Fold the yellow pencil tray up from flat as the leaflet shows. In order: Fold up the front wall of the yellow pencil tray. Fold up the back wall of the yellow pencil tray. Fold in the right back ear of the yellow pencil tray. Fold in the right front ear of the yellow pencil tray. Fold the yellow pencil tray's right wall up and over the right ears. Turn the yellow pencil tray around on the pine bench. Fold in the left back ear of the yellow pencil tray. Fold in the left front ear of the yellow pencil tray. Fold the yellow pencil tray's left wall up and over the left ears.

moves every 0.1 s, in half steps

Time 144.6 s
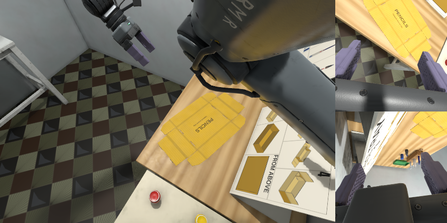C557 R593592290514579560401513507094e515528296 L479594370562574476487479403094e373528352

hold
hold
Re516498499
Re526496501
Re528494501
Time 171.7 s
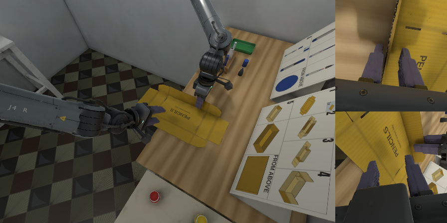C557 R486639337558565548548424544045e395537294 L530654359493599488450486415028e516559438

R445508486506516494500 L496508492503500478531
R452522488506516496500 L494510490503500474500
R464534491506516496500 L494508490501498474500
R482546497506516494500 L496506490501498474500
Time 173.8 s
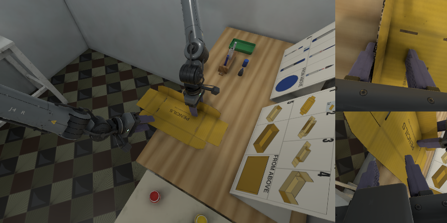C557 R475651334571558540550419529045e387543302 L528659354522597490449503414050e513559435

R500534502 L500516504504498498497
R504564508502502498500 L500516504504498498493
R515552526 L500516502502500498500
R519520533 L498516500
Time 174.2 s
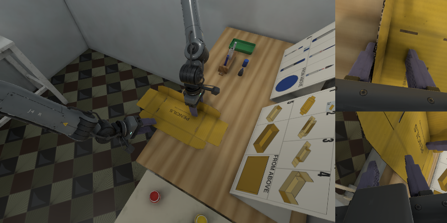C557 R476660337572557540550418527045e392550308 L528659354522597490449502414047e513559435

R515482524 L498516502
R509452516 L500516504
R504446510
R508452514
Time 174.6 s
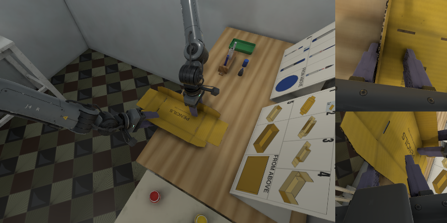C557 R479653341572557539550418528045e390547305 L528659353522597490449503414043e513559434

R513460522 L500516504
R515466526
R519476533
R523486537
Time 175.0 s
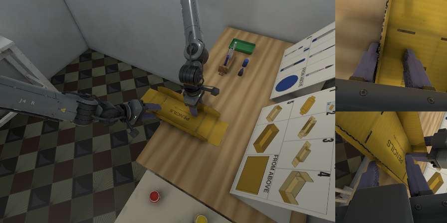C557 R482646346572558539550418528045e388545304 L528659353522597490449503414042e513559434

R523500539
R521508535
R515516527
R511522522
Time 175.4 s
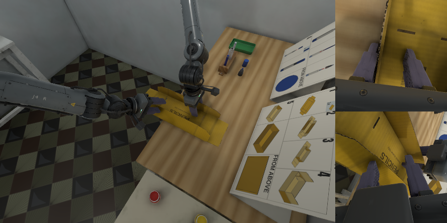C557 R487647353572557539550418528045e391549308 L528659353522597490449503414043e513559434

R506522514
R504518510
hold
hold
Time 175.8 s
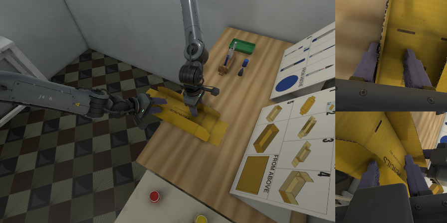C557 R488649355572557539550418528044e392551309 L528659353522597490449503414042e513559434

hold
hold
hold
hold
